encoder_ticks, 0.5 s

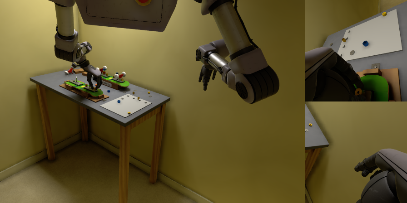R joints -36 30 139 9 -65 24, 307 -329 1006, 0 0 -100, 100 0 0, 96, tips 15 -12 123, 26 105 124, 5 106 125, -16 106 122, -40 102 103. L joints 23 14 62 49 -89 -95, 485 296 846, 0 1 -100, -5 100 1, 9, tips 15 -35 124, 22 -60 126, 5 -58 125, -12 -41 57, -28 -39 52. Torso joints 764. Base. Camera -693 -130 1348, 90 4 -43, 9 -99 8
1642,2385,3631,2155,1312,2326,96,15,-12,123,26,105,124,5,106,125,-16,106,122,-40,102,103,2314,2209,2749,2610,1039,963,9,15,-35,124,22,-60,126,5,-58,125,-12,-41,57,-28,-39,52,764,0,0,2048

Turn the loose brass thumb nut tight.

1643,2386,3631,2155,1313,2327,96,15,-12,123,26,105,124,5,106,125,-16,106,122,-40,102,103,2082,2160,3042,2353,1394,1708,17,15,-30,125,22,-63,125,5,-62,125,-12,-41,57,-28,-38,53,764,0,0,2048
